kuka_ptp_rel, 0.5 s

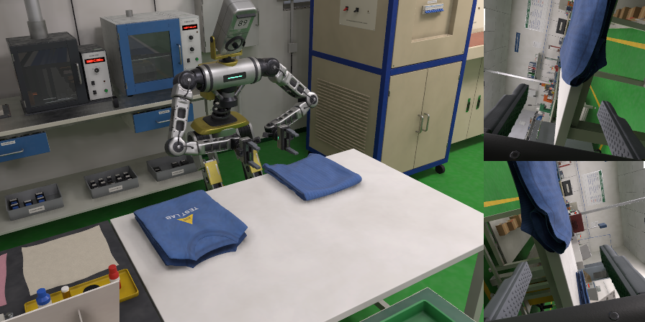R joints 22 26 -88 112 -67 -87 4, 385 -51 19, 100 -1 0, 0 0 100, 80. L joints 11 51 -80 124 -74 -79 14, 359 171 22, 100 0 0, 0 0 -100, 80. Torso joints 358. Base. Camera 1909 -949 854, -79 43 -43, 49 87 -3

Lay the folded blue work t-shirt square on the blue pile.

R: PTP_REL {A1 1.46, A2 -2.33, A3 -0.71, A4 -11.34, A5 -8.12, A6 0.95, A7 9.30}
L: PTP_REL {A1 2.99, A2 -6.30, A3 1.01, A4 -15.64, A5 -8.29, A6 1.12, A7 10.44}
